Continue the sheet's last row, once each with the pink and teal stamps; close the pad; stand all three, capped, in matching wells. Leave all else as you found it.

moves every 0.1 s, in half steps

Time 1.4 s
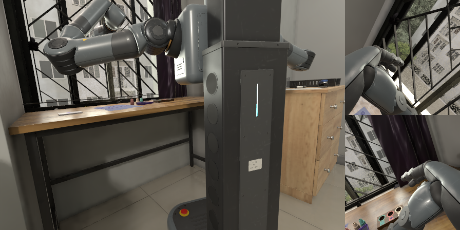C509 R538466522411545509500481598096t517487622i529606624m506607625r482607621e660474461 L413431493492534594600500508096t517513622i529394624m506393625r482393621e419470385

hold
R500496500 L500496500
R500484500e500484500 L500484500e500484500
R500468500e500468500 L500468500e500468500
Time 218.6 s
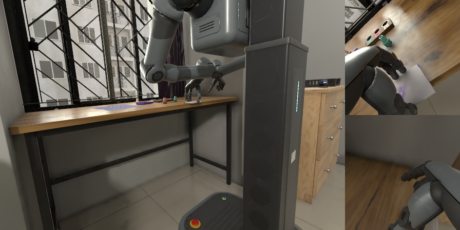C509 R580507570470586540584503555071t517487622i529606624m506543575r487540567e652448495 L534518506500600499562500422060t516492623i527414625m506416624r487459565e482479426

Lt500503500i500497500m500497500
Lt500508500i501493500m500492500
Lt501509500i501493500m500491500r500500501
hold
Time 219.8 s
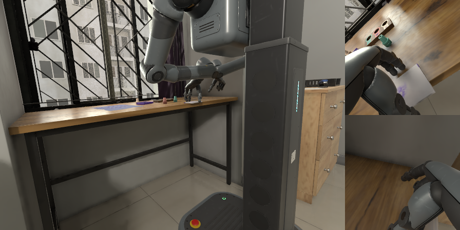C509 R580507570470586540584503555071t517487622i529606624m506543575r487540567e652448495 L534518506500600499562499422080t517502623i528405625m506405624r487459567e482479425

L500484500
L498472500e494490506
L494454504e493484513
R491500493 L480442505502500500500e485484509
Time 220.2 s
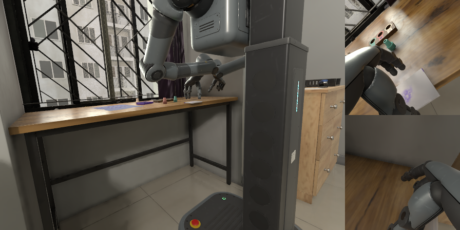C509 R580507570470586540584503555071t517487622i529606624m506543575r487540567e652448495 L533512506500600499562500422080t517502623i528405625m506405624r487459567e481477427

R474498476500496500500e494526494 L456442495504500502500
R455498457500494500500e487544491 L429450483504500504500
R440498440500492500500 L412468474506502506500
R433496434500492500500 L406482468506502506500
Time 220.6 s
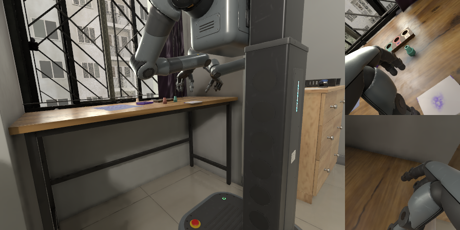C509 R572507561469586539581503558071t517487622i529606624m506543575r487540567e649455494 L519501504498600503561504421080t517502623i528405625m506405624r487459567e471475421

R431496433500490500500 L406486468506502506500
R429498433500490500500e462556499 L406486468506502506500e437482428
R429498431498490500500e453572489 L404484468506502506500e439476424
R431498433498490500500e449574481 L403486466506502506500e446474419
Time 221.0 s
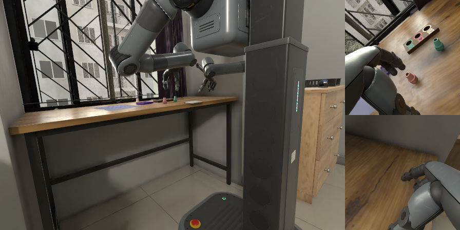C509 R556506546466587537577503563071t517487622i529606624m506543575r487540567e641468494 L498498497494599509560511421080t517502623i528405625m506405624r487459567e457471405

R436498438500492500500e446568480 L405486466508500505500e452472417
R444498446500492500500e450560475 L405486466508500505500e460466415
R459498459e458550471 L406484468506502506500
R472500472500496500500e470534476 L406484468506502506500
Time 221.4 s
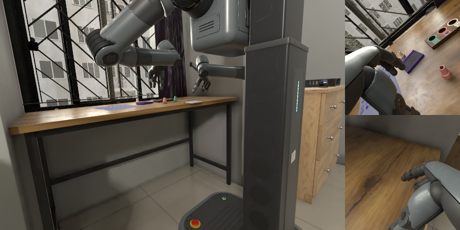C509 R545505534464587535574503567071t517487622i529606624m506543575r487540567e630481489 L477495490490598515558518421080t517502623i528405625m506405624r487459567e448464387

Re487516487 L405486466506502506500
R498500496 L405486466508502505500
L404484468508502505500
L408484468506502506500
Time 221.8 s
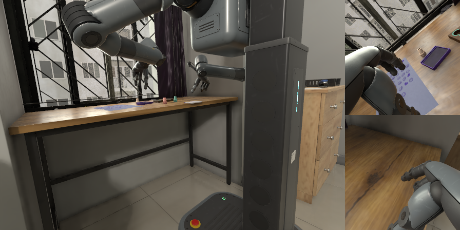C509 R543505532464587535573503568071t517487622i529606624m506543575r487540567e628483487 L456492483487597521556525421080t517502623i528405625m506405624r487459567e444453368

L414486470506500506500
L422488473506500506500e501450452
L438492478504502504500
L459494485504502504500
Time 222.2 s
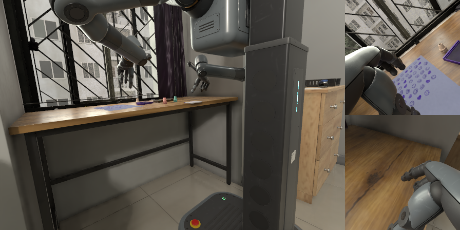C509 R543505532464587535573503568071t517487622i529606624m506543575r487540567e628483487 L440489478483596524555529422080t517502623i528405625m506405624r487459567e444443357

L480496493502500502500
hold
hold
hold
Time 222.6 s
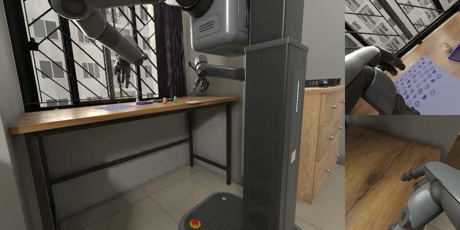C509 R543505532464587535573503568071t517487622i529606624m506543575r487540567e628483487 L436489477483595526554531422080t517502623i528405625m506405624r487459567e444441355

Le504514500
R500500500 L502502500e512538497
Le520558497
Le526566498
